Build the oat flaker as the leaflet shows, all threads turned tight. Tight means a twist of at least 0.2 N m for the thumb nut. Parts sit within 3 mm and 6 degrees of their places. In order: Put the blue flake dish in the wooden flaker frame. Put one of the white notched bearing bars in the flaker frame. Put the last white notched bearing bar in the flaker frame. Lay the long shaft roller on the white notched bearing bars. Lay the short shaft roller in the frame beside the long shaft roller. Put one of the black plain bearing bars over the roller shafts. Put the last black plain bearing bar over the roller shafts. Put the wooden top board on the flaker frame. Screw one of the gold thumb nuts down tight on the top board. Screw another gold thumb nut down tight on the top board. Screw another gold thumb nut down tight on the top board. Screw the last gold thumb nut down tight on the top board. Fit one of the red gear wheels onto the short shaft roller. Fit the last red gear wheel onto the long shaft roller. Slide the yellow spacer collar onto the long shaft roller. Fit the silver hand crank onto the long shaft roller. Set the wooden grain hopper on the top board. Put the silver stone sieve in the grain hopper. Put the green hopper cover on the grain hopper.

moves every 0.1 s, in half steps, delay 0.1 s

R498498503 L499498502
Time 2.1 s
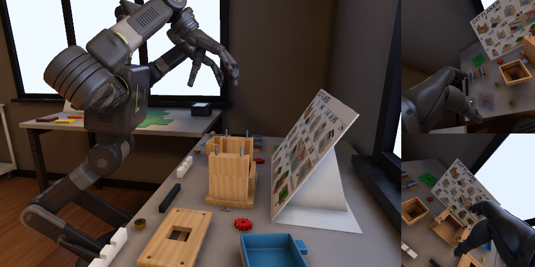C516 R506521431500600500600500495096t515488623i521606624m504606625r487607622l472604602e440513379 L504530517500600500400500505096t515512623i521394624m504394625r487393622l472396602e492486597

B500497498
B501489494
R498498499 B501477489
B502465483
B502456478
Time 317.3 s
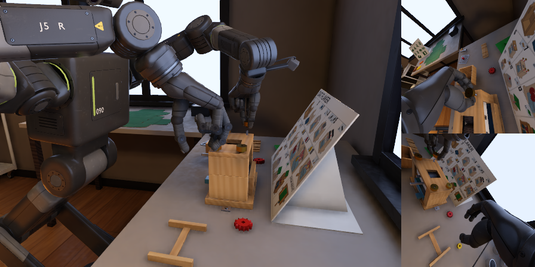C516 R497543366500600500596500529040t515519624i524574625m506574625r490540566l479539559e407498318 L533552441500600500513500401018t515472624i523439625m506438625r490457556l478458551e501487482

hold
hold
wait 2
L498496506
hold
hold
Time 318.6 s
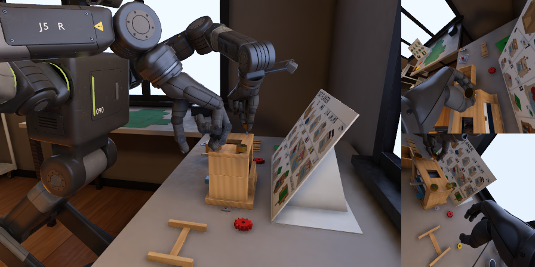C516 R497543366500600500596500529040t515519624i524574625m506574625r490540566l479539559e407498318 L533554441500600500512500401018t515472624i523439625m506438625r490457556l478458551e502488483

L499514502
hold
L498502503
hold
hold
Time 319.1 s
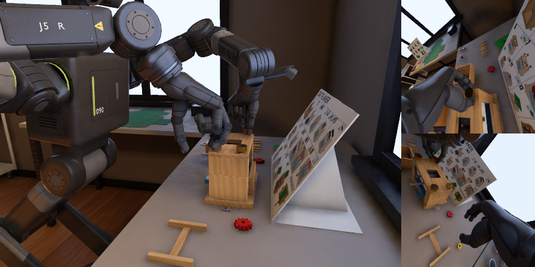C516 R497543366500600500596500529040t515519624i524574625m506574625r490540566l479539559e407498318 L533557441500600500512500401018t515472624i523439625m506438625r490457556l478458551e502489483

L499500502500524500500i499507498
L499500502500554500500
L499500502499586502500e494466530
L501500503499606502500
L501500503500618500500
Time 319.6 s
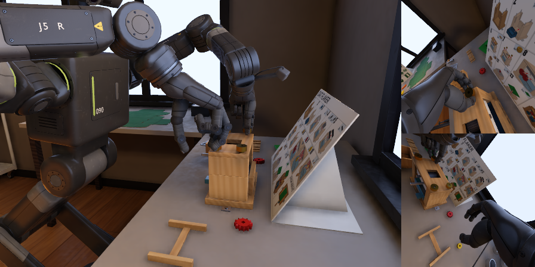C516 R497543366500600500596500529040t515519624i524574625m506574625r490540566l479539559e407498318 L533557441500600500459500409018t516472624i524439625m506438625r490457556l478458551e501483489

L501500503500620500500e509490589
L501500503500620500500
L499500502497620501500
L499500502497620501500e497508610
L499500502500618500500t499483495
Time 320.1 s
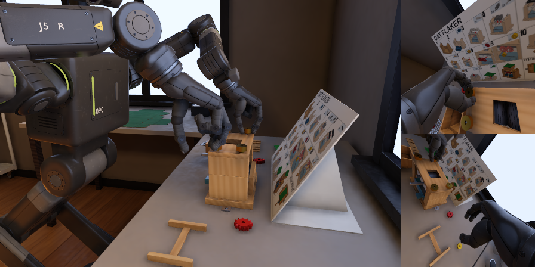C516 R497543366500600500596500529040t515519624i524574625m506574625r490540566l479539559e407498318 L534557441499600500400499492018t516472624i524439625m506438625r490457556l478458551e502482514

L499500502500612500500
L499502502499604502500e492530585
L499502502497596501500
L498500503497584501500
L499500502499576502500
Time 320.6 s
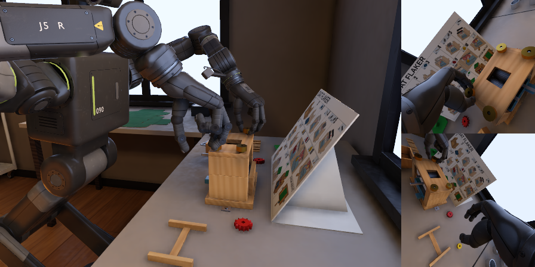C516 R497543366500600500596500529040t515519624i524574625m506574625r490540566l479539559e407498318 L533557441500600500432500574018t515472624i524439625m506438625r490457556l478458551e500489534

L499502502499576502500
L499500502499576502500e516578516
L499500502499576502500
L499502502499580502500
L499502502499590502500
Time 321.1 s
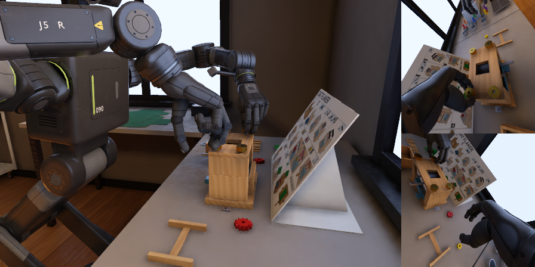C516 R497543366500600500596500529040t515519624i524574625m506574625r490540566l479539559e407498318 L533557441501600500494500600018t515472624i524439625m506438625r490457556l478458551e504505536

L499502502501598503500
L499502502501608503500e529534416
L499500502500616500500
L498500503500622500500
L498500503502622501500e513502373
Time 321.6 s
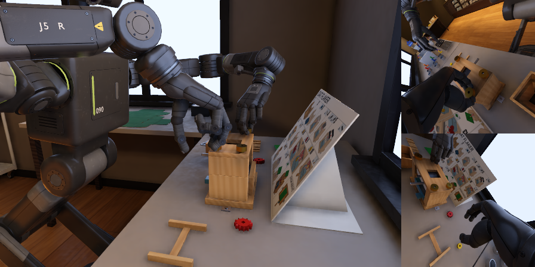C516 R497543366500600500596500529040t515519624i524574625m506574625r490540566l479539559e407498318 L533557441501600500579500562018t516472624i524439625m506438625r490457556l478458551e510513515

L499502502502622501500
L499500502502620501500e491480379
L496500502502608501500e483452398
L498500503503590499500e475426417
L498500503503580499500e472432432
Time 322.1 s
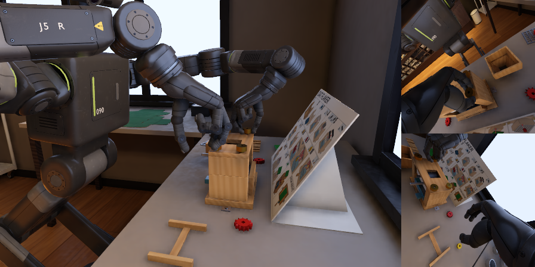C516 R497543366500600500596500529040t515519624i524574625m506574625r490540566l479539559e407498318 L533557441500600499595500469018t516472624i524439625m506438625r490457556l478458551e508505489

L499500502500574500500e474450446
L499500502500568500500
L499500502501546498500t498484496
L499500502
hold
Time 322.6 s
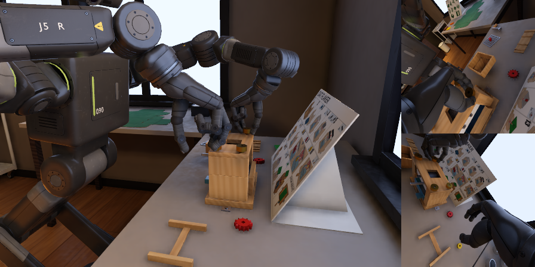C516 R497543366500600500596500529040t515519624i524574625m506574625r490540566l479539559e407498318 L533557441500600500571500429018t515472624i524439625m506438625r490457556l478458551e505497482

hold
L499494502500492500500t499490497i499505499m500505498e496490488
L502488501500480500500t500498500i500501500m500501500e494490491
L501488498501458498500t500501500i500499500m500499500e502506501
L500490500501434498500t501502500i500499499m500500499e513524524
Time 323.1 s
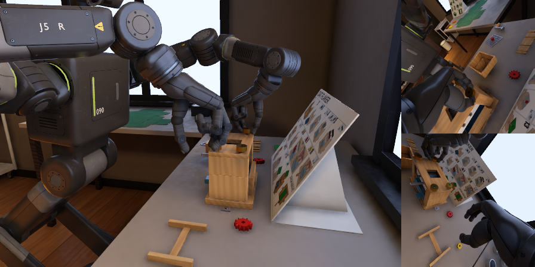C516 R497543366500600500596500529040t515519624i524574625m506574625r490540566l479539559e407498318 L533556441500600500580500440021t515472624i524436626m507435626r490457556l478458551e505497482

L501496503500406500500t500503500i499499499m500500499e521530551
L499498504500386500500t500503500i499499499m500499499
L499498504500378500500t500503500i499498500m500497500
L498498503500376500500t500501500i500498500e514512624
L498496503500376500500e505522637
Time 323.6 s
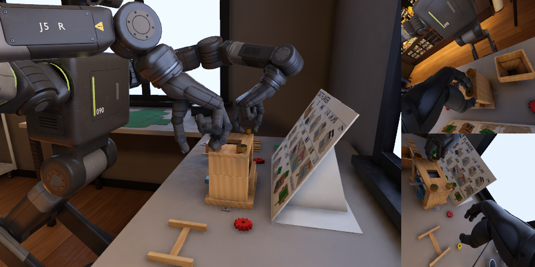C516 R497543366500600500596500529040t515519624i524574625m506574625r490540566l479539559e407499318 L533556441500600501595500532027t515476624i523433625m507433625r490457556l478458551e509501503

L498496503498374499500i500499500m500499500
L498496503498376499500i500498500m500499500r500501502l500500503e476476622
L498496503498376499500r500502506l501502505
L496498502498388499500r500502504l500501503e462438573
L497498501498398499500r500502506l501502505
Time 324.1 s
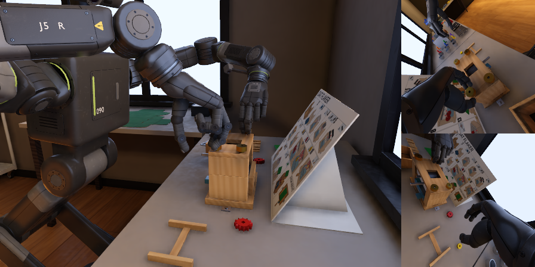C516 R497543366500600500596500529040t515519624i524574625m506574625r490540566l479539559e407499318 L533556441500600501517499599029t515476624i524431625m507432625r490459560l478460555e504495531

L497498501498412499500m500499500r500501505
L497498501498428499500e463412487
L497498501500440500500l500500502
L499498502500444500500r500500501
L498496503500446500500r500500501e454408429
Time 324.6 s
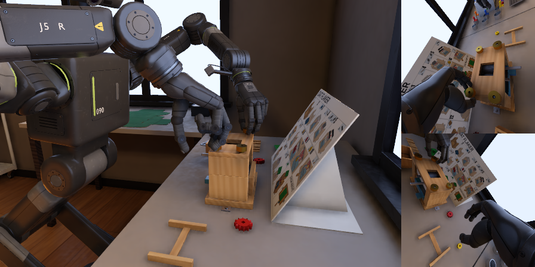C516 R497543366500600500596500529040t515519624i524574625m506574625r490540566l479539559e407499318 L533556441500600500454500589029t515475624i524431625m507431625r490460565l478461559e494472526

L498496503500450500500e463436441
L498498503500452500500e478464458
L499500502500454500500e487480469
L502496501500454500500e493488475
L499498502500454500500e503500485
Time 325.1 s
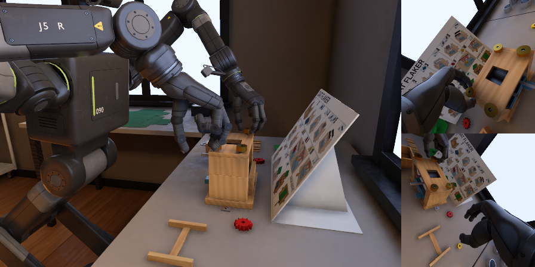C516 R497543366500600500596500529040t515519624i524574625m506574625r490540566l479539559e407499318 L533556441500600500422499562029t515475624i524431625m507431625r490460566l478461560e488462515

L499498502500442500500e514514490
L499498502500414500500e533536484
L499500502500390500500e550556466
L499496502501378498500e540546435
L499498502501376498500e535548417
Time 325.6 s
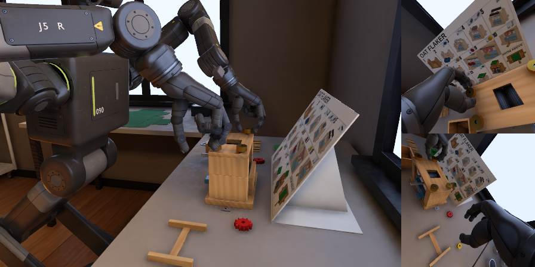C516 R497543366500600500596500529040t515519624i524574625m506574625r490540566l479539559e407498318 L533556441500600500401500488029t515475624i524431625m507431625r490460566l478461560e496470508

L498498499500376500500e542572425
L497500501500374500500e537576426
L497502505502376501500e514550417
L496500502502376501500
L497500501500376500500e501540432
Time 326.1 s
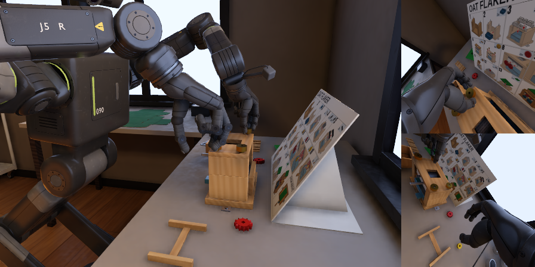C516 R497543366500600500596500529040t515519624i524574625m506574625r490540566l479539559e407498318 L533556441500600500466500406029t515475624i524431625m507431625r490460566l478461560e502484488

L496504502500386500500
L499502502500414500500
L499500504500438500500e491504467
L499498504500462500500e481482472
hold
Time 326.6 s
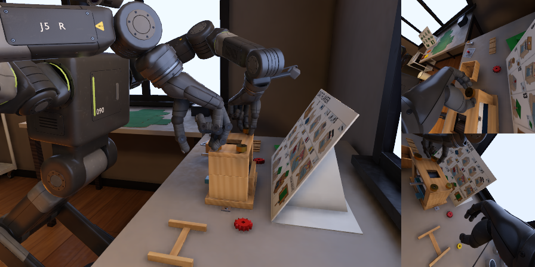C516 R497543366500600500596500529040t515519624i524574625m506574625r490540566l479539559e407498318 L533556441500600501536501407029t515475624i524431625m507431625r490460566l478461560e501489478

L497498501
hold
hold
L499498504498506499500t500496500i500504500m500504500
L499498504498514499500t500495500i500505500m500505500
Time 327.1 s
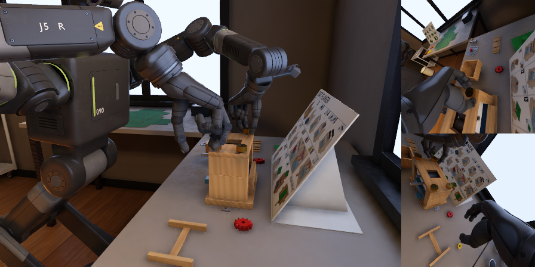C516 R497543366500600500596500529040t515519624i524574625m506574625r490540566l479539559e407499318 L533556441500600500536500407028t515475624i524432625m507432625r490460566l478461560e501488478

L501498503498536499500i500505500m500505500e503494514
L501498503498558499500t500496500i500505500m500505500
L499498504498588499500t500501500i500505500m499500500
L498498503500608500500i500505500
L496498502500620500500i500506500
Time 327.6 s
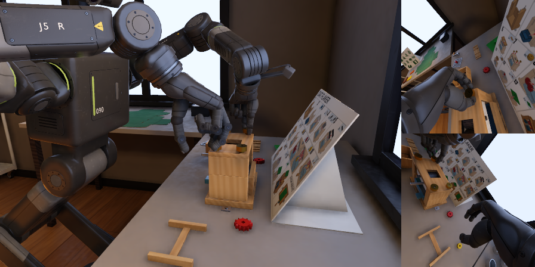C516 R497543366500600500596500529040t515519624i524574625m506574625r490540566l479539559e407498318 L534556441500600499477499403021t516473625i524438626m506435626r490460566l478461560e500482485

L496500502500622500500t499493499i500502499m500504499e509484582
L496500502500624500500t500486497i499505498m500507498r500500498l501500498e518506600
L498500503500624500500t500480494i498508496m500509496r500500497
L498498503500622500500m500508497l501500497
L497498505498622499500t500481494i498510497r500500497e497512617
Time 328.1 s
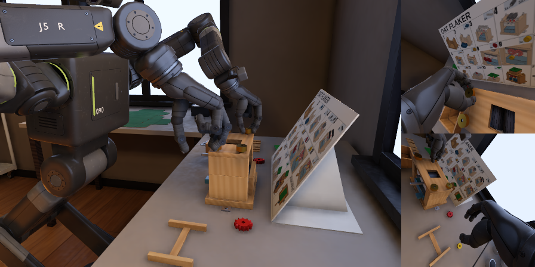C516 R497543366500600500596500529040t515519624i524574625m506574625r490540566l479539559e407498318 L533557441500600500403500476018t517471624i524439625m506438625r490460563l479461558e502481510

L498498506498620499500t500482495r500500497l501500497
L498498506498616499500m500508497e490532605
L501498506500602500500t499483495r500500497l500500498
L501498506500586500500i498511496l500500498
L501500506497578501500e495526543
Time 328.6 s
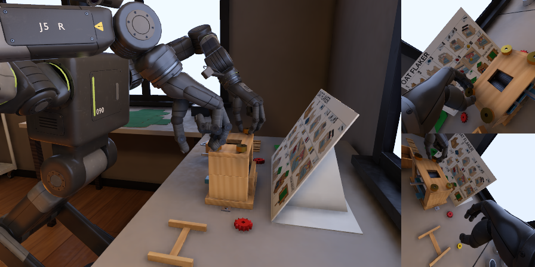C516 R497543366500600500596500529040t515519624i524574625m506574625r490540566l479539559e407499318 L533556441500600500425500566017t517470624i524438626m506437625r490460559l479461554e500488533

L501500506497574501500r500499498l500499498
L502498504499572502500e511562527
L502498504499574502500e521596515
L504498505499578502500t500483495r499499499l500499499e522598503
L504498505500582500500
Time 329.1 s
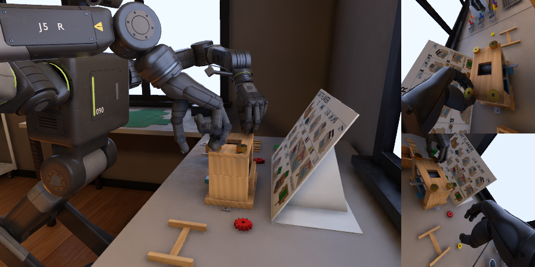C516 R497543366500600500596500529040t515519624i524574625m506574625r490540566l479539559e407498318 L533556441501600500483500599017t517471624i524439626m506437625r490459557l479459552e503505538

L502500504500588500500
L504498505501600503500r500499499l500499499
L504498505501612503500e528526410
L503500502499620502500
L503498502500622500500
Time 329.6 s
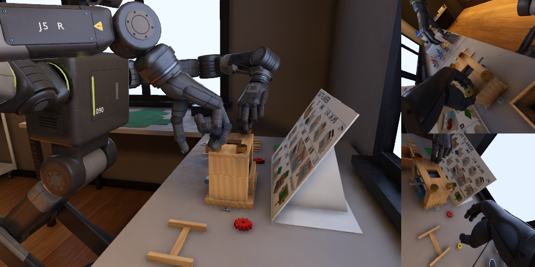C516 R497543366500600500596500529040t515519624i524574625m506574625r490540566l479539559e407498318 L533557441501600500568500573017t517470624i525438626m506437625r490458556l478458551e510514520

L503498502502622501500e510496366
L502500501502624501500e499482368
L502498501502612501500e489464386
L500498500502594501500e480440409
L499498502502582501500e474426421
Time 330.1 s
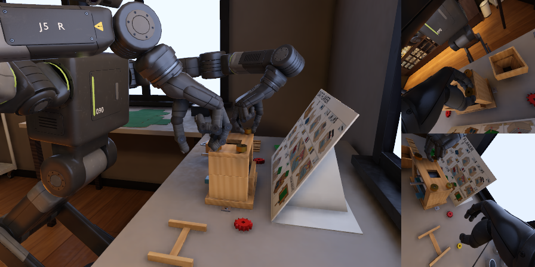C516 R497543366500600500596500529040t515519624i524574625m506574625r490540566l479539559e407498318 L533557441500600499598500481017t517470624i525438626m506436625r490458556l478458551e509507492

L499498502500576500500e473434433
L500498500501570498500e476454447
L499498502501552498500
L499498502500526500500
hold
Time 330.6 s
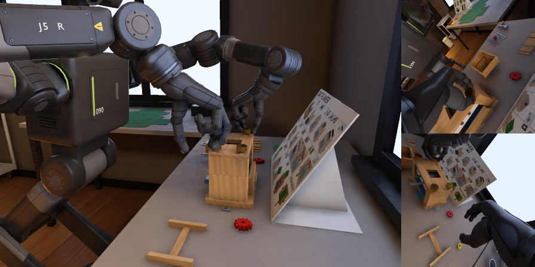C516 R497543366500600500596500529040t515519624i524574625m506574625r490540566l479539559e407498318 L534557441500600499576499436017t516470624i524438626m506436625r490458556l478458551e505497482

Lt500489497i498509497m499508497r500499499
Lt501488496
L499496502500498500500t501490497i498507498m500506498r500499500
L499496502500490500500t500497499i500502499m501502499r500501500
L499494502500478500500t500500501i500499500m501499500
L499494502500456500500t500501500i500499500m500499500
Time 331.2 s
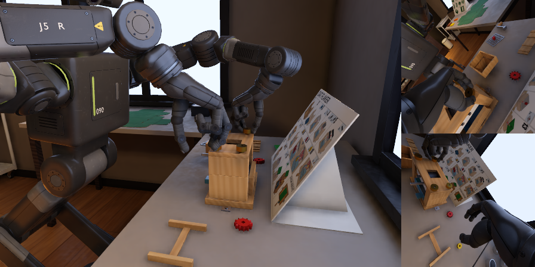C516 R497543366500600500596500529040t515519624i524574625m506574625r490540566l479539559e407498318 L534557441500600499579500439019t516471624i524438626m507436626r490458556l478458551e505498483

L499496502500430500500t500501500i500498500m500498500
L499498502500404500500t500502500i500498500
L499498504500386500500t500504500i500494500m500496500r500501502l500501501
L498498503500378500500i499494499m500497499r500501504l500502504e516512618
L498498503499378502500i499496499m500498499r500501507l501503504e509522635
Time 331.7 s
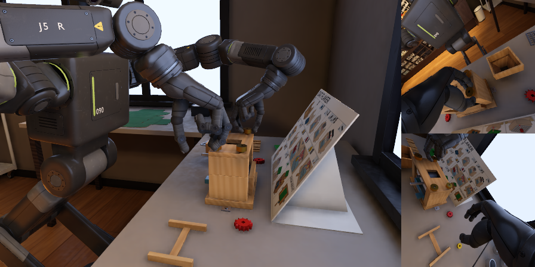C516 R497543366500600500596500529040t515519624i524574625m506574625r490540566l479539559e407498318 L534556441500600500599499511027t516474625i525432626m507431626r490459557l478459551e509500500

L498498503497376501500t499501500i499500500l501501505
L498496503498376499500m500501500r500501504
L496496502498376499500r500500502l500500503e471464612
L496498502498378499500r500500502
L496498502497390501500r500500502l500500502e461432556
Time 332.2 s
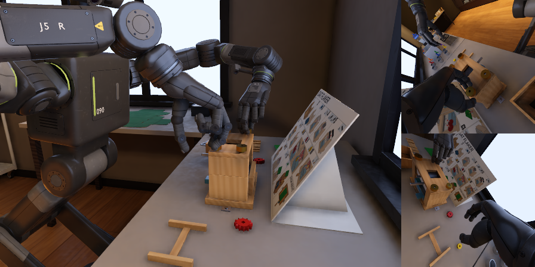C516 R497543366500600500596500529040t515519624i524574625m506574625r490540566l479539559e407499318 L534556441500600500535500594030t515476625i523431626m507431625r490460564l478461557e504496530

L496498502497402501500t500499500r500500502
L499498502500416500500e459402489
L497498501500436500500
L497498501500452500500l501501501e463414455
L499498502500458500500
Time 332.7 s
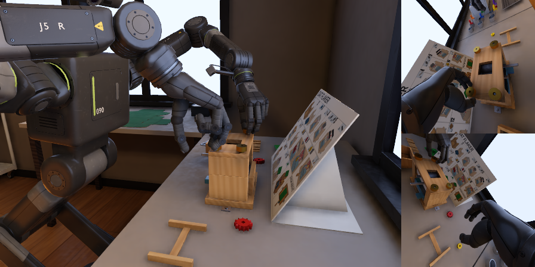C516 R497543366500600500596500529040t515519624i524574625m506574625r490540566l479539559e407499318 L533556441500600500462500593029t515475625i523431626m507431625r490460566l478460559e495474527

L501496503500458500500e465434444
L498498503500458500500e476460461
L496498502500456500500e485476473
L499498502500452500500e488480472
L502496501498446499500e496490478
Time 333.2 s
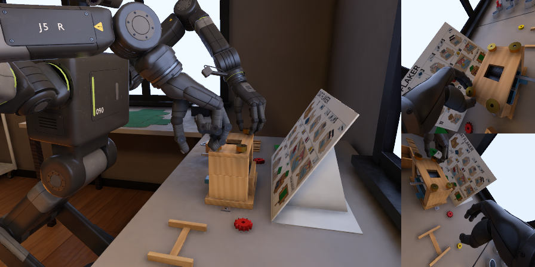C516 R497543366500600500596500529040t515519624i524574625m506574625r490540566l479539559e407499318 L533556442500600500431500572029t515475625i523431626m507431625r490460566l479461560e489463517

L499498502498444499500e508506488
L499498502500442500500e519520494
L499500502500422500500e534536487
L499498502500398500500e546554469
L499496502500384500500
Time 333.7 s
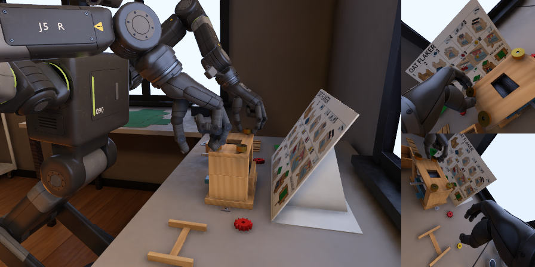C516 R497543366500600500596500529040t515519624i524574625m506574625r490540566l479539559e407499318 L533556441500600500402500521029t515475625i523431626m507431625r490460566l479461560e495470513

L499498502499378502500e527536412
L498496499500376500500e527546412
L497500501502374501500
L498502503501376503500
L498500503499376502500e504538420
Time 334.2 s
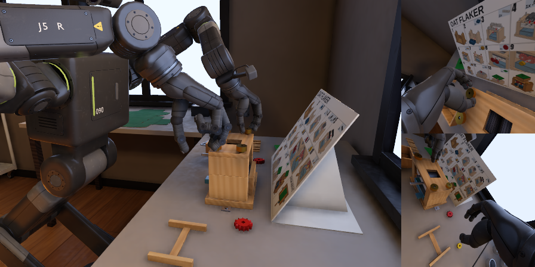C516 R497543366500600500596500529040t515519624i524574625m506574625r490540566l479539559e407498318 L534556441500600500436500424029t515475625i523431626m507431625r490460566l479461560e500480492

L498500503500376500500
L499500502500378500500
L499502502500398500500e505540462
L498502503501426503500e486504461
L498498503500450500500e473478452
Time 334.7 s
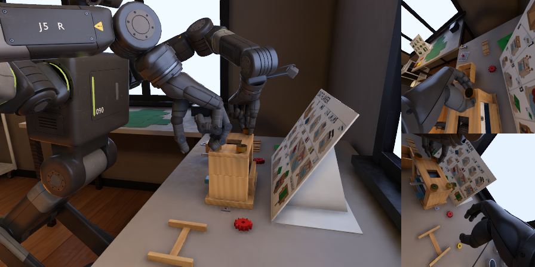C516 R497543366500600500596500529040t515519624i524574625m506574625r490540566l479539559e407498318 L533557441500600500530500405029t515475625i523431626m507431625r490460566l479461560e501488479

L499494502498474499500
hold
hold
hold
hold
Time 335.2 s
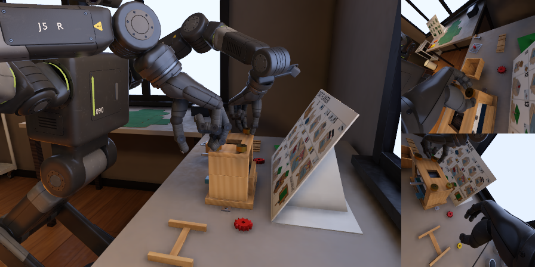C516 R497543366500600500596500529040t515519624i524574625m506574625r490540566l479539559e407498318 L533557441500600499546499411029t515475625i523431626m507431625r490460566l479461560e498486475

L497498501500508500500t500497500i500502500m500501500
L496496499503516499500t500494500i500505500m500505500
L497496501503534499500t500494500i500505500e506504509
L498498503500556500500t500494500i500506500m500505500e516504530
L499500504497584501500t500496499i500502500m499501500e513490541
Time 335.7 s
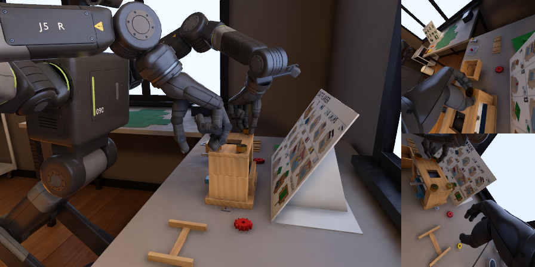C516 R497543366500600500596500529040t515519624i524574625m506574625r490540566l479539559e407498318 L533557441500600501529501404021t515471625i524435626m507434625r490460566l479461560e500486478

L499498502498604499500t500490497i500504499m499503499r500500498l500499498
L496498502500614500500t500483494i499506497m499506497r500500497l500500497
L495498504502616501500t500482494i499507497m500507497e504474568
L497498505500618500500t500482494i499508497m500509496r500500497l501500497e520502591
L498498506500618500500t499483495i499509498m500509497r500500497
